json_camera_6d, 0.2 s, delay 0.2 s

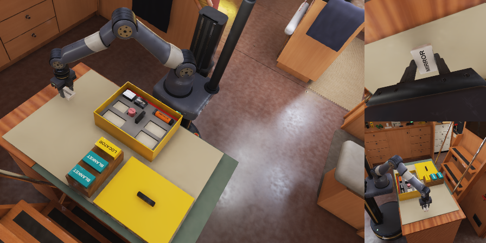R -579 -149 1323, -19 55 81, 52 -65 56, 47. Base. Camera 1191, 19 -55 -81
{"arm": {"position": [-0.579, -0.149, 1.323], "rotation": [-0.835, -0.526, 0.160, 0.515, -0.647, 0.562], "gripper": 0.047}, "base": [0.000, 0.000, 0.000]}

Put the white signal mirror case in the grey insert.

{"arm": {"position": [-0.491, -0.162, 1.280], "rotation": [-0.836, -0.525, 0.163, 0.516, -0.648, 0.560], "gripper": 0.041}, "base": [0.000, 0.000, 0.000]}
